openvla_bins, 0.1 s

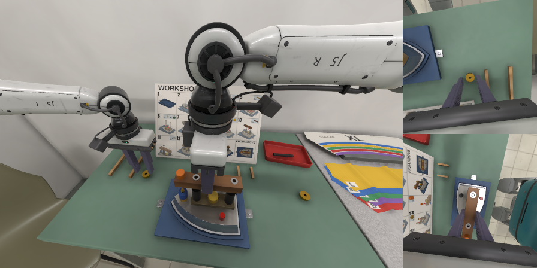R 15 111 318, 0 78 63, -11 63 -77, 29. L -205 125 480, 0 78 63, -99 -7 9, 40. Base. Camera 443, 0 -78 -63

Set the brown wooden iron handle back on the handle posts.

127 129 129 128 128 128 0 127 132 131 128 128 128 79 128 128 128
